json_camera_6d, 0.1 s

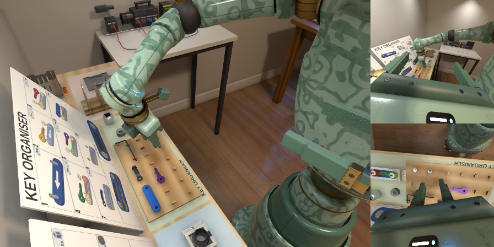R -99 46 688, 17 56 81, 74 47 -48, 33. L 176 1 326, -67 -46 58, 74 -36 57, 110. Base. Camera 577, 1 -73 -69
{"right": {"position": [-0.099, 0.046, 0.688], "rotation": [0.650, -0.683, 0.334, 0.741, 0.471, -0.479], "gripper": 0.033}, "left": {"position": [0.176, 0.001, 0.326], "rotation": [0.059, -0.811, -0.582, 0.740, -0.356, 0.571], "gripper": 0.110}, "base": [0.000, 0.000, 0.000]}

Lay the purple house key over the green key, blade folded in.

{"right": {"position": [-0.091, 0.059, 0.675], "rotation": [0.814, -0.558, 0.161, 0.523, 0.584, -0.620], "gripper": 0.033}, "left": {"position": [0.176, 0.001, 0.326], "rotation": [0.059, -0.811, -0.582, 0.740, -0.355, 0.571], "gripper": 0.110}, "base": [0.000, 0.000, 0.000]}
